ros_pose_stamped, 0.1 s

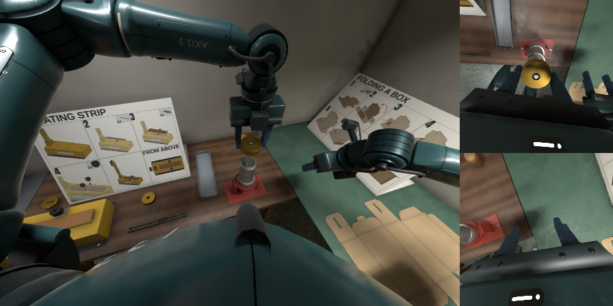R 428 -237 134, 46 11 -88, 23 -97 0, 68. L 402 -17 243, 0 0 -100, 20 -98 0, 57. Base. Head 6 48. Camera 108 8 524, 67 7 -74, 10 -99 0
right_pose: {position: {x: 0.4276, y: -0.2368, z: 0.1343}, orientation: {x: -0.963, y: -0.112, z: -0.241, w: 0.030}}
right_gripper: {position: 0.0682}
left_pose: {position: {x: 0.4023, y: -0.0168, z: 0.2425}, orientation: {x: -0.995, y: -0.099, z: -0.001, w: 0.001}}
left_gripper: {position: 0.0567}
base: {forward: 0.0000, left: 0.0000, turn_left: 0.000}
head: {pan: 0.104, tilt: 0.837}

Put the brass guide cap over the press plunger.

right_pose: {position: {x: 0.4277, y: -0.2368, z: 0.1343}, orientation: {x: -0.963, y: -0.112, z: -0.241, w: 0.030}}
left_pose: {position: {x: 0.4032, y: -0.0166, z: 0.2344}, orientation: {x: -0.995, y: -0.099, z: -0.001, w: 0.001}}
left_gripper: {position: 0.0467}
base: {forward: 0.0000, left: 0.0001, turn_left: 0.000}
